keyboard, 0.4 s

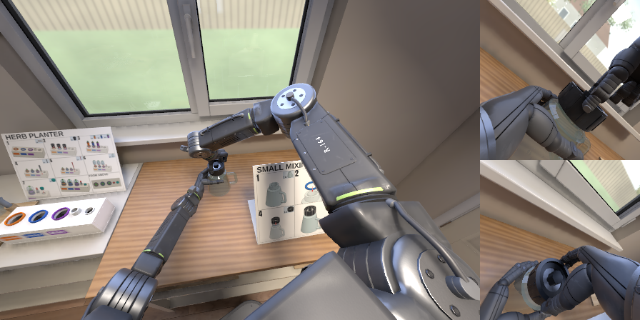R -98 479 486, -1 100 -2, 43 2 90, 67, tips 12 0 105, 19 82 106, 3 78 106, -8 36 47, -18 35 43. L -104 538 489, 87 7 49, 49 0 -87, 81, tips 13 10 103, 18 -86 104, 3 -87 106, -10 -89 103, -23 -89 85. Base. Head -29 43. Camera 1432, 0 68 74, 100 0 0

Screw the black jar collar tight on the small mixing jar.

R> d1 r27 s2 z12 thumb 0 -9 -1 index 0 6 -1 middle 0 10 0 L> a4 f1 s2 x1 thumb 0 8 -4 index 1 -9 -4 middle 0 -9 -5 ring 0 -7 -5 little 0 -7 -6
